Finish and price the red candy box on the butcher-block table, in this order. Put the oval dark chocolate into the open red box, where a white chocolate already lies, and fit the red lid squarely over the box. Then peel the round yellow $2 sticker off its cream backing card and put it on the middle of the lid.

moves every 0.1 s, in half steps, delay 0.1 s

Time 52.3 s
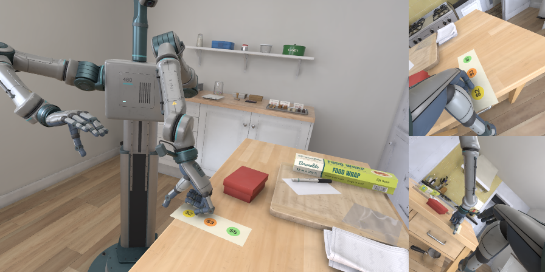C518 R428566414565571473566429473093t515490622i521603619m504605623r487605619l472602598e318520481 L497598387473596491409478534051t516511621i518428598m506464587r491468578l482468570e468498469

hold
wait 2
L479540509
L477538509
L477538509
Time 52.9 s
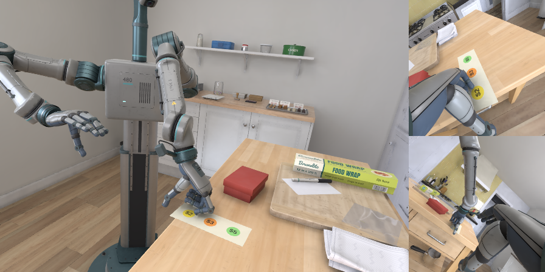C518 R428566414565571473566429473093t515490622i521603619m504605623r487605619l472602598e317520481 L497598387473596491409478534051t516512621i518427598m506464587r491468578l482468570e468498469

L477540509
L475540512
hold
hold
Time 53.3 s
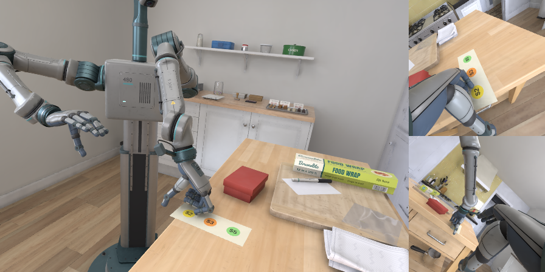C518 R428566414565571473566430473093t515490622i521603619m504605623r487605619l472602598e317520481 L496598387473596490409478534053t516512621i518425598m506464587r491468578l482468570e467498469

hold
hold
L479540509
L481534509
L487526506
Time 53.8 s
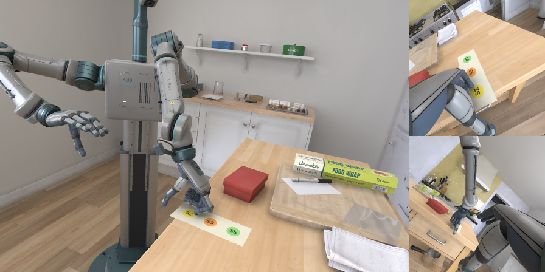C518 R428566414565571473566429473093t515490622i521603619m504605623r487605619l472602598e317520481 L496598387474596491409478534053t516511621i518424599m506464587r491468578l482468570e467498470

L491522505
L492520503
L494518503
L496516503
